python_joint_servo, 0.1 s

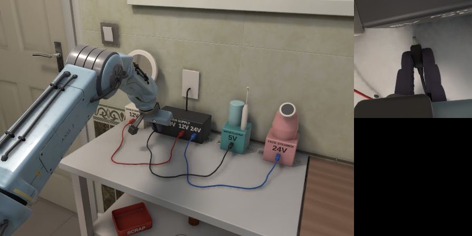R joints -6 59 10 63 -31 38 13, 797 128 50, 45 2 -89, 3 -100 -1, 11. Torso joints 470. Base. Camera -16 -365 522, 81 41 -42, 45 -89 2
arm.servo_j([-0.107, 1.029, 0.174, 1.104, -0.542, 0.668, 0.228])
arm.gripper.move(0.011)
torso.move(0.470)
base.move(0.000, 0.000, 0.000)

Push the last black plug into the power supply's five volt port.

arm.servo_j([-0.125, 1.063, 0.161, 1.046, -0.544, 0.695, 0.236])
arm.gripper.move(0.000)
